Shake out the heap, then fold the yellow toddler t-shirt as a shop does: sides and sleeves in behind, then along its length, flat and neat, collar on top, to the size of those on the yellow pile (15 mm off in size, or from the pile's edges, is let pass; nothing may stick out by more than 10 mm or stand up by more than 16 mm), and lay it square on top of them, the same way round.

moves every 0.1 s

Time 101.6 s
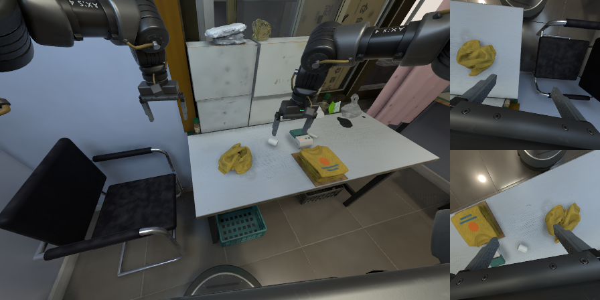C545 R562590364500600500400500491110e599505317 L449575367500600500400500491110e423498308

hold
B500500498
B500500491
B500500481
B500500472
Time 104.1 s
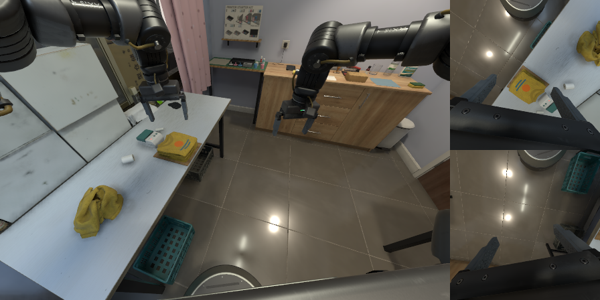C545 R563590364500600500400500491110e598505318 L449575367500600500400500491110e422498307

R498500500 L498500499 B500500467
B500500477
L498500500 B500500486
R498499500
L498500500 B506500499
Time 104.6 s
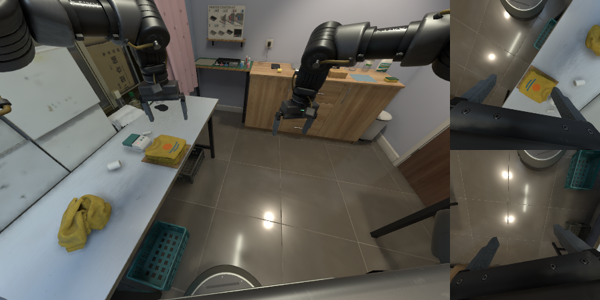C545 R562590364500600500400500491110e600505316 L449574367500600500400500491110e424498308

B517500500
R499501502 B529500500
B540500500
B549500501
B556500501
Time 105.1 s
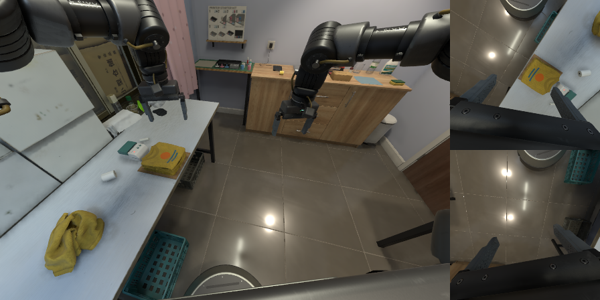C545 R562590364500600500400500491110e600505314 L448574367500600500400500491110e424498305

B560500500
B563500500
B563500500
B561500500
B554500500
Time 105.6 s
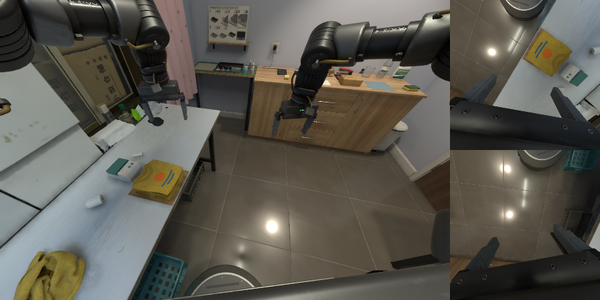C545 R562590364500600500400500491110e600505313 L449575366500600500400500491110e424498304

B548500500
L500498496 B539500500
B529500500
B518500500
B506500501
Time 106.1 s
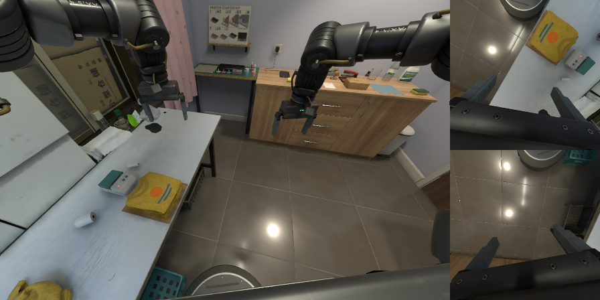C545 R562590364500600499400500491110e600505315 L449575366500600499400500491110e424498307

B500500506
B499500513
B500500522
R498501502 B500500531
L498502502 B500500539
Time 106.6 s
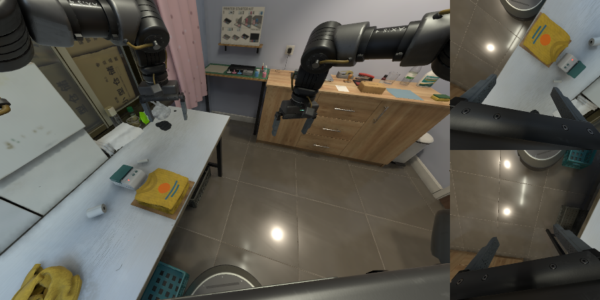C545 R562590364500600500400500491110e601505315 L448575366500600500400500491110e425498309

R498500501 L498500500 B500500546
B500500552
L498499498 B500500558
B500500564
R499500500 B500500569
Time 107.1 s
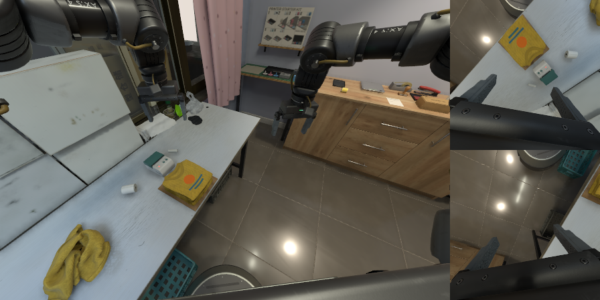C545 R562590364500600500400500491110e602505314 L448575366500600500400500491110e425498310

B500500573
B500500578
R499499499 B500500579
R499499500 L499499499 B500500581
B500500581
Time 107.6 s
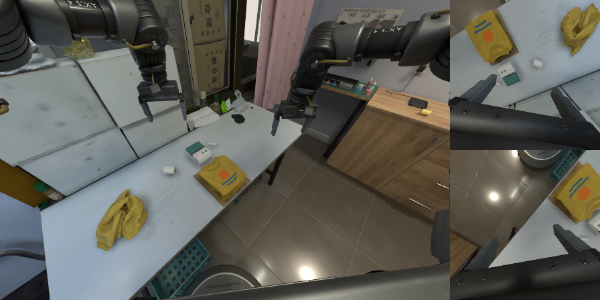C545 R562590364500600500400500491110e602505314 L448575366500600500400500491110e426498310

B500500583
B500500582
B500500580
B500500578
B500500574
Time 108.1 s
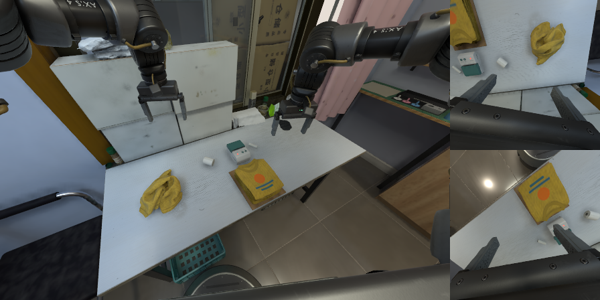C545 R562590364500600500400500491110e602505314 L448575366500600500400500491110e426498310

B500500569
B500500563
R501500499 B500500559
L501500500 B500500552
L501500500 B500500545
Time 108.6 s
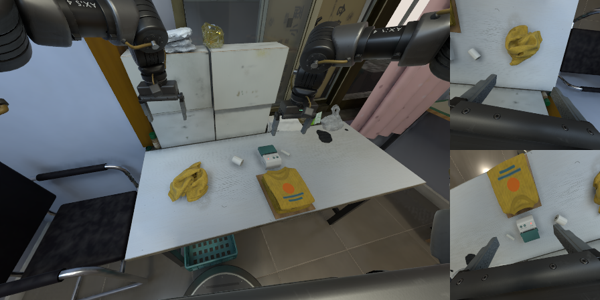C545 R562590364500600500400500491110e601505315 L448575366500600500400500491110e425498309

R501500499 B500500538
R502500499 B500500530
L502499500 B500500521
B500500514
R502500500
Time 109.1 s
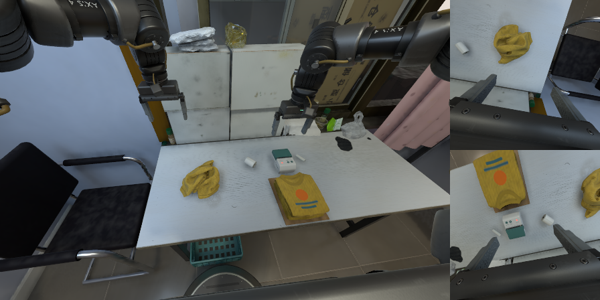C545 R562590364500600500400500491110e600505317 L448575367500600500400500491110e424498308

L501500500
hold
hold
hold
hold
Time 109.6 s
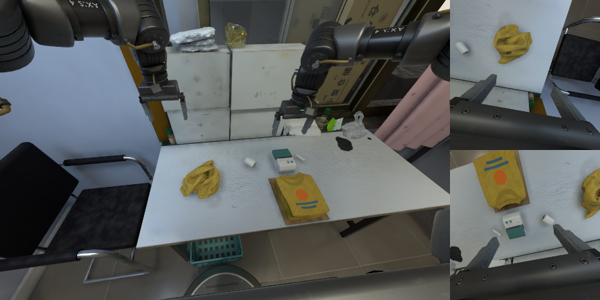C545 R562590364500600500400500491110e599506317 L448575367500600500400500491110e423498308

R496502501501497501497 L502503498500502500497
R491505502502493501493 L504507495500504500493
R487507503502490501500 L506510493500505500500
R484508504503488502496 L506512492500506500494
R481510505503487502500 L507514491500506500500
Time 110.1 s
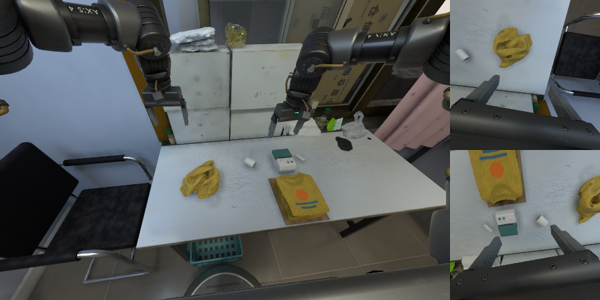C545 R557593365497600503403498476100e598507318 L451579364500600500400500499099e422499308

R479512506503486502496 L509517489500507500497
R477513506504485502500 L511519488500508500500
R475514507504485503497 L511520488500508500496
R473515507504484503500 L512521487500508499500
R471516508504483503496e486508509 L513522486500509499497
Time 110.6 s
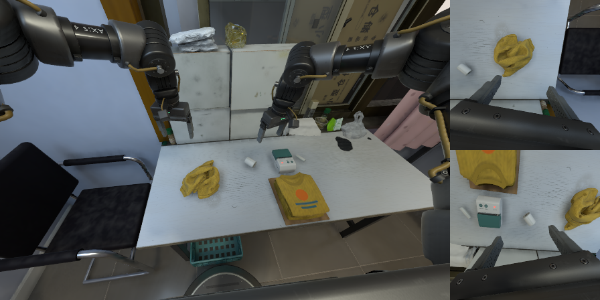C545 R544600369492599508413497451088e593511322 L456589358500600500401500512089e418503310

R470517507504482503500e485509509 L512523485500509500500
R469517508505482503496e484510509 L514524484500510500496
R469517508505482503500e484512509 L514525484500510500500
R468517508505482503497e483512509 L515525484500510500497
R467518508505481503500e482513509 L514526483500510500500
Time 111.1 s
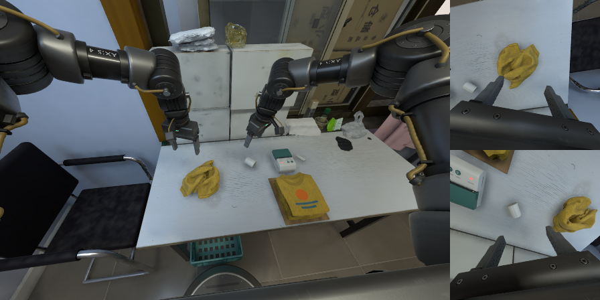C545 R529608373484598512433498426082e585516327 L463601350500600500404500529082e418508313

R467518508505481504496e482514509 L514525483500510500496
R468518507504482504500 L514525484500510500500
R469517507504482503497 L514524485500509500496e509510506
R470517507505482503500 L514524485500509500500e509510506
R471516506505482503496 L513523485500509500497e509511506
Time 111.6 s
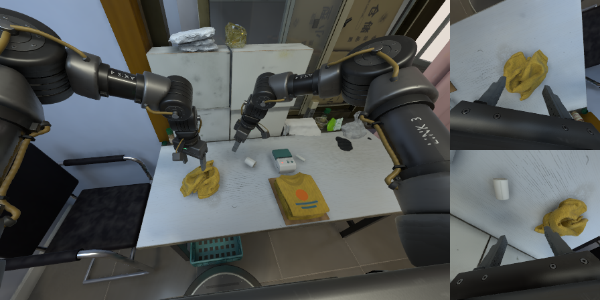C545 R513618377475596512460501408070e575523331 L470614342500600500410499544071e422513316

R472515506505483503500 L512522485499509499500e508513506
R474514506504484503497 L511520487499508500496
R475513506504485503500 L511519488500508500500
R477512505504486502496 L510518488500508500496
R480511504503487502500 L509515490500507500500
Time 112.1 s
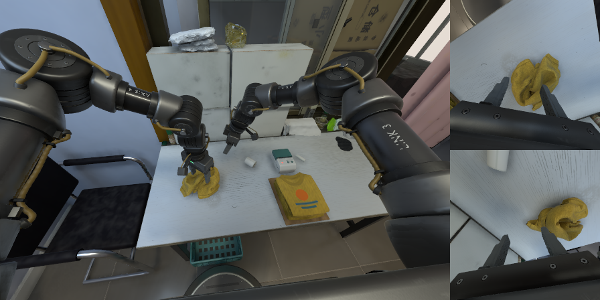C545 R500624380468594511485506401064e566530333 L476624336500600500418500557063e426520318

R482510503503488502496 L508513491500506500497
R485507503503489502500 L506511492500506500500
R489506502503491502500 L505509494500505500500
R494503501 L503505497
hold
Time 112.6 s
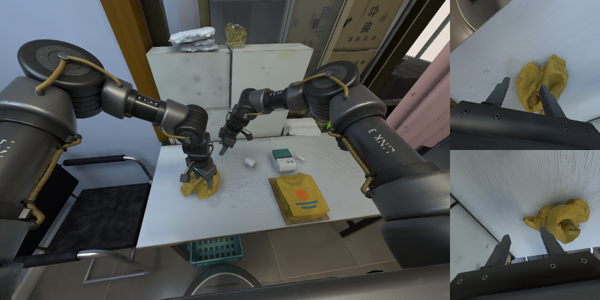C545 R494628381464593509500510400060e561535334 L478628333500600500422500563060e429523320

R499499500500500500500
hold
hold
R498503500500498500497 L495503500500502500500
R495506500500496499500e494509501 L490506501500504500497
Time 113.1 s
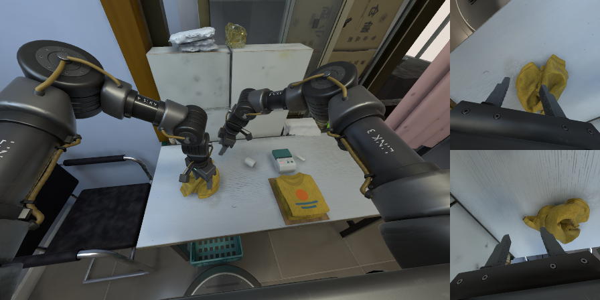C545 R494628381463593509502510400060e560535334 L477629333500600500423500564060e429523320

R492509501499495499500 L484510501500506500500
R489511501499494499495 L480512502500507499500
R487513501500493499500 L477514503500507500500
R486515500500492499500e480519500 L475515503500507500497e484506499
R486516501499492499500 L474516503500508500500e480509499
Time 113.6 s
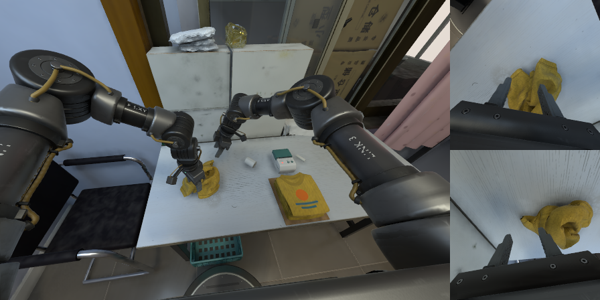C545 R488634381464593503513509401053e553542334 L467635334500600500431500573054e422526320

R487517501499493499495 L474517503500508500500e476518500
R487517501500493499500 L475518502500508500500e477520500
R487516500500493499497 L477518502500507500496e481516499
R490516500500494499500 L482516502500506500500e485517499
R493514500500496500500e484520496 L487515501500505500500e486519498
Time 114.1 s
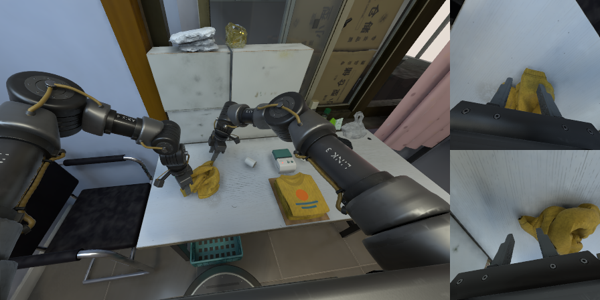C545 R482643382466594498525507403045e541551332 L456644336500600499441500581050e412535320

R496514500500497500500 L493514501e491517500
R497514500500499500500 L498514500501501500500e498515501
R499514500 L500513500e499515501
R500514500 L500514500e499516501
R499514500 L500514500e497518500
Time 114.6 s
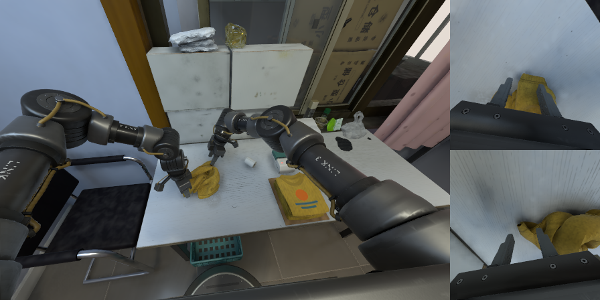C545 R481650382466594498526507404045e536559331 L454652336500600500442500582050e409543320

R499513500 L500513500e498517500
R499514499 L500513499
R499510501 L500510501
R500510499 L500510499
R500507500 L500507500
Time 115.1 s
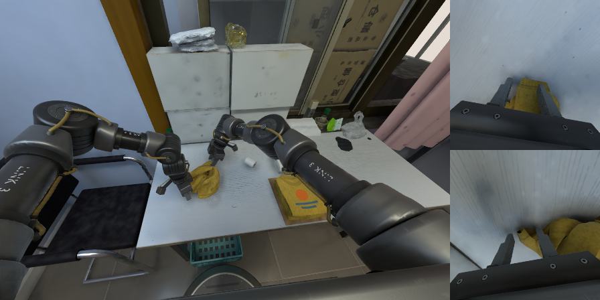C545 R481655382466594498526507404045e534564329 L454657336500600500442500582050e408550320

hold
hold
hold
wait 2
R500501500 L500501500
R500502500500500500494 L500502500500500500493
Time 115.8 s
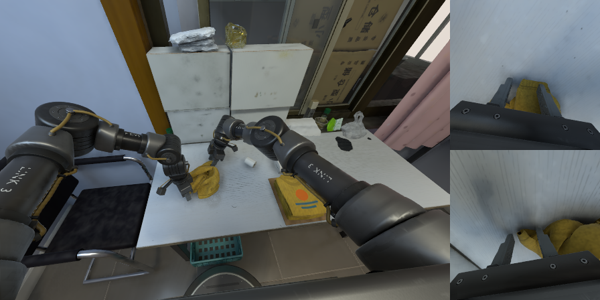C545 R481656382466594498526507404045e533565329 L454658336500600500442500582050e409550320

hold
hold
R500501500
R500501500500500500494 L500502499499500500493
hold
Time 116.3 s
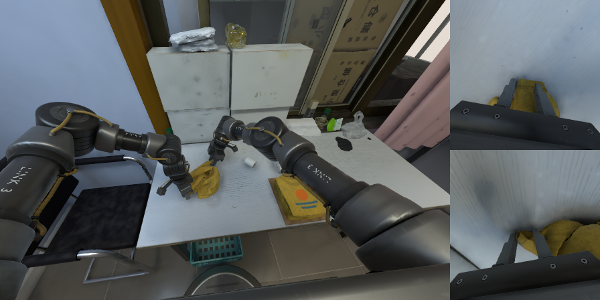C545 R481657382466594498526507404033e533566329 L454658336500600501442499582036e409550320

hold
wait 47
R500500500500500500493 L500502499499500500492
hold
hold
hold
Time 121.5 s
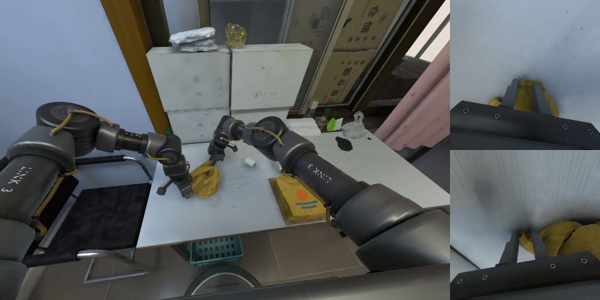C545 R481657382466594498526507404026e533566329 L454658336499600500442499582028e409550320

R500501500500500500494 L500502499499500499493
hold
hold
R500500501
hold
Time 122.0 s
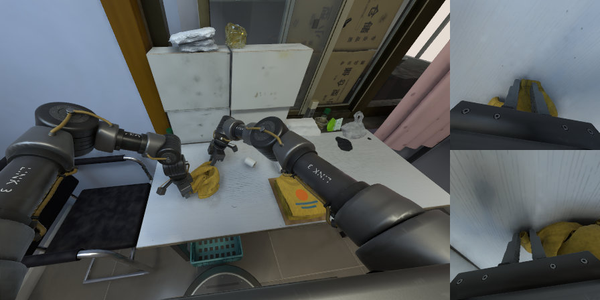C545 R481657382466594498526507404020e533566329 L454658336500600500442500582021e408550320

hold
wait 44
R500500500500500500493 L500502499500500500493
hold
hold
hold
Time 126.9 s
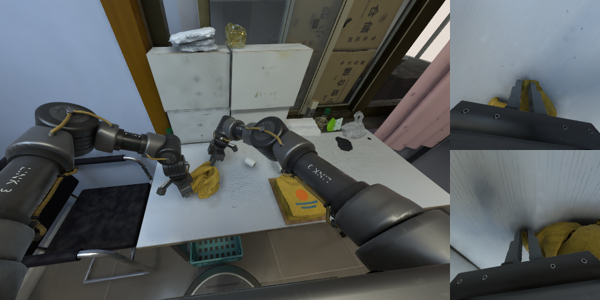C545 R481657382466594497526507404013e533566329 L454658336500600501442499582015e408550320

L500502500499500500497
hold
hold
hold
R500501500500500500496 L500502499500500500497
hold
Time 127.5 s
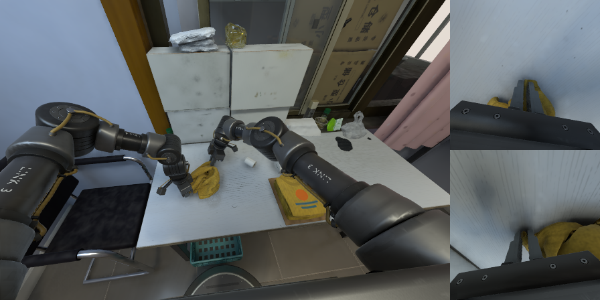C545 R481657382466594498526507404012e533566329 L454658336500600501442500582008e409550320

R500500500500500500496 L500502499499500500497
hold
L500502500499500500504
hold
R500500500500500500495 L500502499500501500495
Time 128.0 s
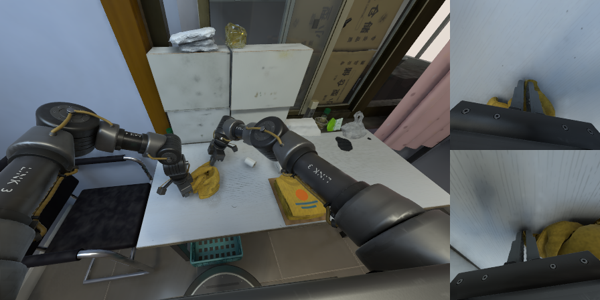C545 R481657382466594498526507404007e533566329 L454658336500600500442500582007e409550320

hold
hold
hold
hold
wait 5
R501496499 L500497500500500499500
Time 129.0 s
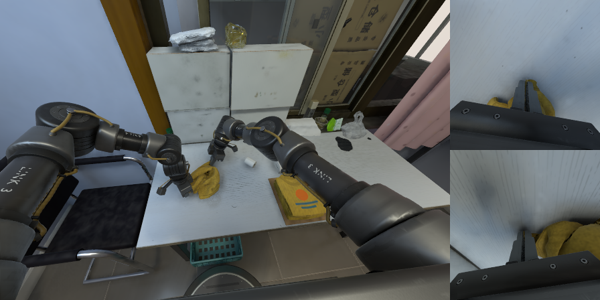C545 R481656382466594498526507404003e533566329 L454658336500600500443500582004e409550320

R503490498500501500500 L500492500501501498500
R505484496 L500485501501502498500
R506480495500501500500 L500480501502503498500
R507477494500502501500 L500476502502503498500
R507474494 L499474502502503498500
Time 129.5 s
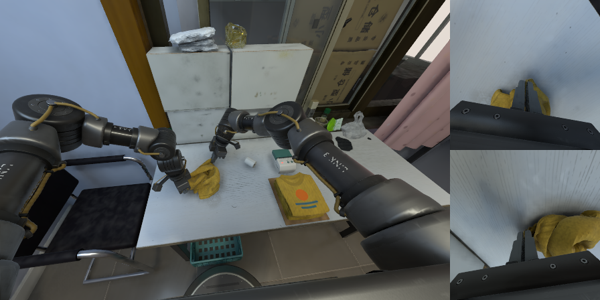C545 R483648380465594499524508403003e542557332 L454649336504600503446499584004e405545319

R507472493501502501500 L499471502502503497500e491477495
R508470492 L499470502503503497500
R509469492500502501500 L500468502503504497500
R510468492500502501500 L500468502502504497500
R510468492500502501500 L500467503502504497500
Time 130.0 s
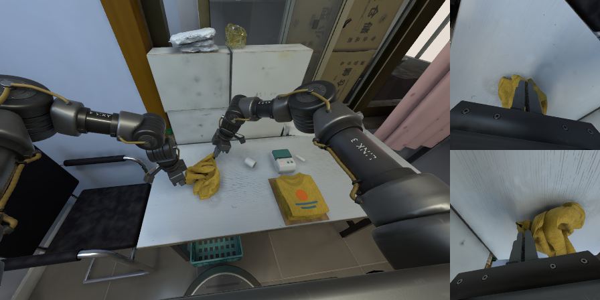C545 R488633376464593501520509403003e555545335 L454634338509599507451498587004e399534316

R509468491500502501500 L499468503503504497500
R509470491500502501500 L499468502503504497500
R509470492500502501500 L499469502503504497500e488477488
R511469492501502501500 L499468503503504496500
R512468490501502501500 L499468503503503496500
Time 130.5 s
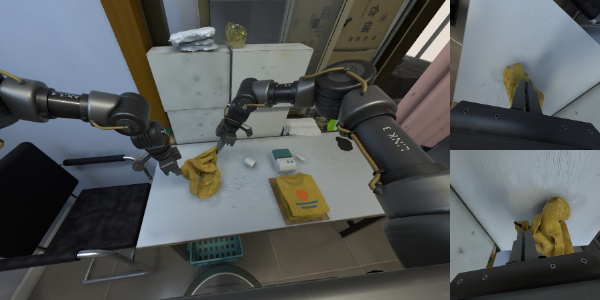C545 R493617372462592504516511402003e566534334 L453617339516598511457496590004e393523310

R512466488501503502500 L499466503504504496500
R513464488501503502500 L498464504505504497500
R513462487501503502500e526475491 L498462505505504496500
R514462487502503502500e525474489 L498462504505504496500
R514461486502504502500 L498461504505505496500
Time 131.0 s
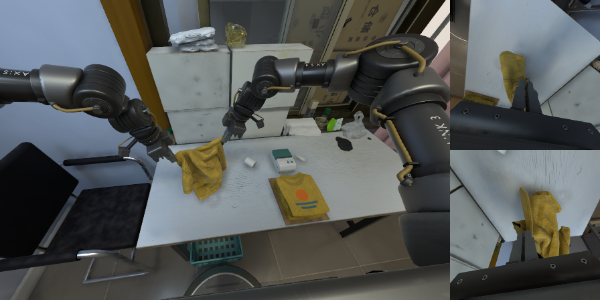C545 R499598365459591509510514402003e579522330 L453599341523596518463491593004e385514302

R515461486502504502500 L497461505505505496500e487481481
R515461486501503502500 L497461505505505496500
R515462486501503502500 L497461505505504496500
R514463486502503502500 L498462505505504496500
R514464487502504502500 L498464505505504496500
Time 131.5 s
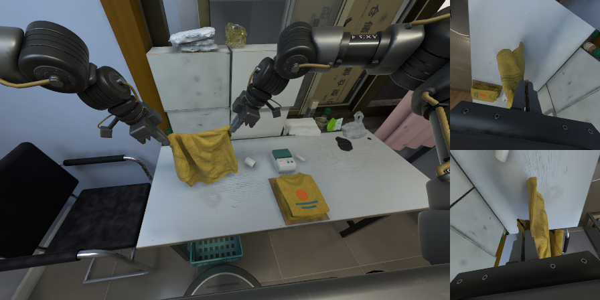C545 R506580358457589515504518402003e592512323 L451580343531592524470486594004e379506293

R513466488502503502500 L498467504505505496500
R512469489501503502500e517483484 L498469503505504496500
R510472490501503502500e514484485 L498472503504504497500e493491486
R509476491501503502500 L498475503503503497500e495491488
R508480493 L499479503503503497500
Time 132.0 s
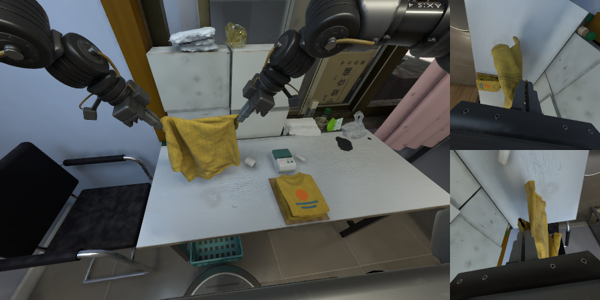C545 R512565353455587519498520402003e600504315 L450565345538588528475481595004e375502287

R507485495501502501500 L499484502503502498500
R503491498 L499491502502502499500
R501496499
hold
hold
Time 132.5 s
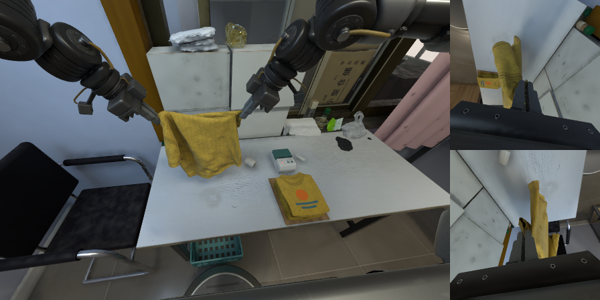C545 R513562352454587520496521402003e602502313 L450562346540587529477479595004e374501285

hold
hold
hold
hold
hold
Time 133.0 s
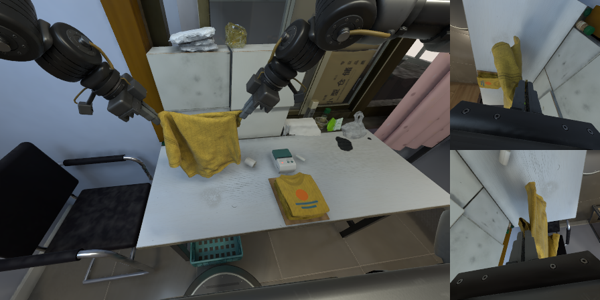C545 R513562352454587520497521402003e602502313 L450562346540587529477479595004e374501285

hold
hold
hold
hold
hold
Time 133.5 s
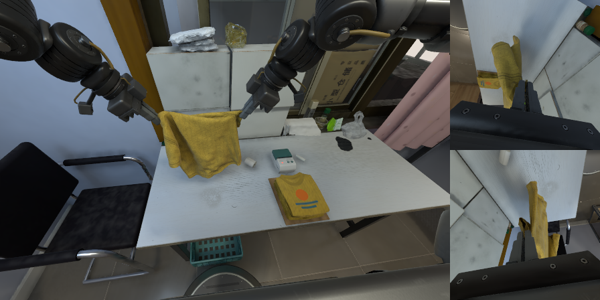C545 R513562352454587520497521402003e602502313 L450562346540587529477479595004e374501285

R500500500
hold
hold
hold
hold
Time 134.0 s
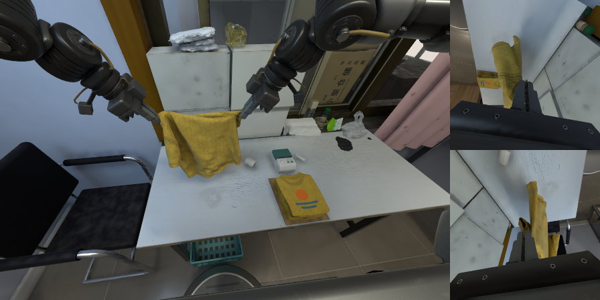C545 R513562352454587520497521402003e602502313 L450562346540587529477479595004e374501285

hold
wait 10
R500476500 L500475500
R500450504 L500450504
R498428522e477464485 L498428522e526465494
R495424539e459457484 L496425539e543460501
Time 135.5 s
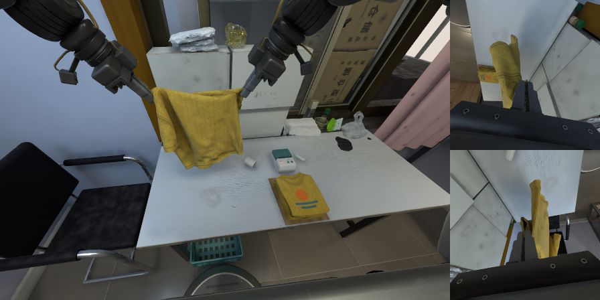C545 R513542358454587520497521402003e598495310 L449542351541587529477479595004e379494283

R495446536e463466487 L496446536e538469502
R498480517e485486494 L498481517
R502524482e521519507 L502524482e478517499
R505554452e544537512 L505554452e455535494
R508567439e546540509 L506567438e452539490
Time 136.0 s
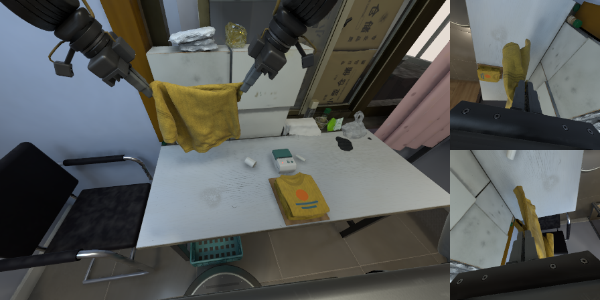C545 R513546353455587521496521402003e597493309 L450546346540587530476479595004e380493282

R506547455 L505547455
R502519482 L502518481
R498481517 L498481517
R495453544e472474495 L495453544e528476507
R494437557e456461490 L494437558e547458504
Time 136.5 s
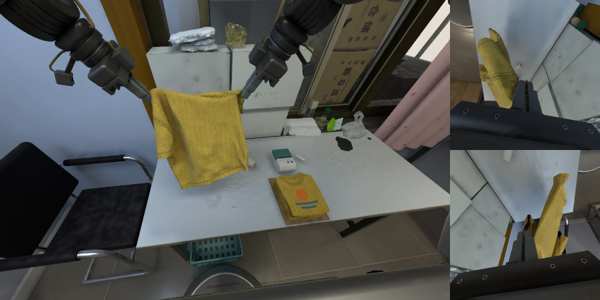C545 R513542356454587519497520402003e600495309 L450542349541587528477480595004e377495282

R496448546 L495448546e544461499
R498471523 L497471523e525478497
R501511489e511513507 L502511489e487510500
R504546459e539538515 L505546459e457539503
R507568442 L505568441
